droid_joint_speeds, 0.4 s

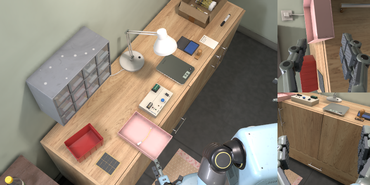R joints 15 36 53 -58 90 -116, 472 -355 151, 35 93 -7, 93 -34 17, 104. L joints -57 25 98 45 37 74, 173 415 28, 95 16 -27, -26 -5 -96, 57. Torso joints 516. Camera -282 667 1720, 47 -12 -87, -17 -98 4

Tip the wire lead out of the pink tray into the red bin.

[0.00, 0.00, 0.00, 0.00, 0.00, 0.00, 0.00, 0.23, -0.02, -0.07, 0.03, -0.17, -0.05, 0.45, 0.000]
